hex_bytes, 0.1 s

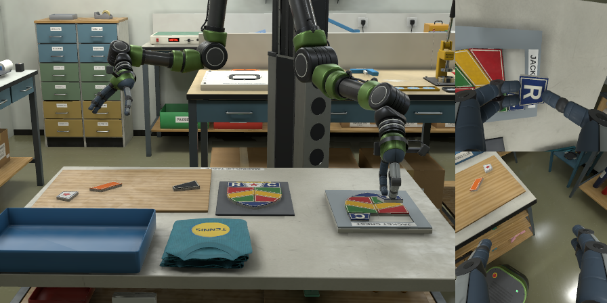R -398 437 2062, -31 76 -57, -86 2 51, 126, tips 0 -75 146, 12 74 147, -12 74 147. L 381 506 1374, 0 99 -16, -10 -15 -98, 30, tips 0 24 128, 12 -23 131, -12 -23 131. Base. Camera 1435, 0 27 96, 100 0 0

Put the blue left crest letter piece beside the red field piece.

80080080080080080000080080080080080080080080080084B7B78898507E37C6E1B800800800800800800800800800800800800
